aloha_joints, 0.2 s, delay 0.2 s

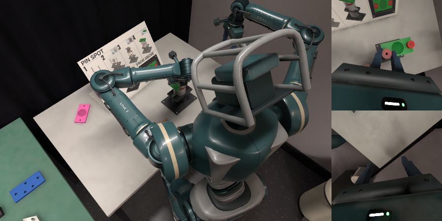R joints 115 47 -107 84 -73 94 -50, 513 -287 1027, 0 1 -100, 100 -9 0, 80. L joints 100 25 -86 125 -109 96 97, 406 39 1007, 53 -1 -85, -3 -100 -1, 25. Torso joints 344. Base. Camera -224 316 1767, 53 -19 -83, -34 -94 0
[1.745, 0.429, -1.495, 2.186, -1.905, 1.683, 1.690, 0.22, 2.009, 0.821, -1.864, 1.461, -1.276, 1.635, -0.870, 0.73, 0.344, 0.000, 0.000, 0.000]

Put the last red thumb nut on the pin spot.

[1.705, 0.434, -1.536, 2.174, -1.971, 1.650, 1.682, 0.00, 2.009, 0.821, -1.864, 1.461, -1.277, 1.635, -0.871, 0.73, 0.344, 0.000, 0.000, 0.000]
